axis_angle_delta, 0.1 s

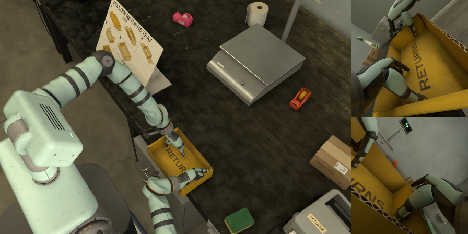R 458 -120 852, 54 -20 -82, 82 -10 57, 57, tips 15 -8 103, 13 89 104, 5 36 63. L 471 48 813, 2 0 -100, -34 94 -1, 52, tips 15 5 103, 14 -82 106, 5 -36 63. Base. Camera 87 -472 2062, 32 44 -84, 81 -59 0

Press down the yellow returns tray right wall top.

right position: -0.3 0.1 -1.6; rotation: -0.24 -0.77 0.59 0.2; gripper: 4.2; thumb: -0.3 0.2 0.0; index: 0.0 0.0 0.0; middle: 0.1 -1.0 -0.6
left position: -0.3 0.4 -1.3; rotation: 0.36 0.88 -0.32 0.7; gripper: 4.9; thumb: 0.2 0.1 -0.1; index: 0.1 0.9 0.1; middle: 0.0 0.0 0.0
base: 0.0 0.0 0.0
